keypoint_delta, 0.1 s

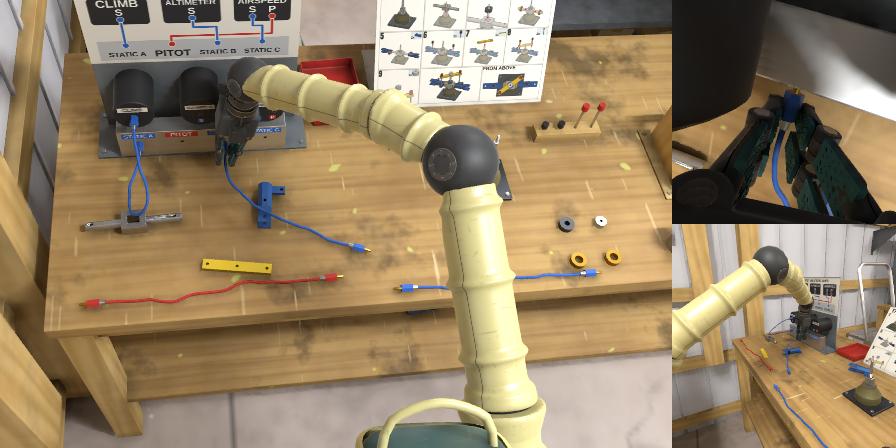R -124 1294 952, -23 97 -3, 97 23 12, 15. Camera 1354, 7 85 52, 100 -9 0

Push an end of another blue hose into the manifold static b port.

R500500505513503502485496498
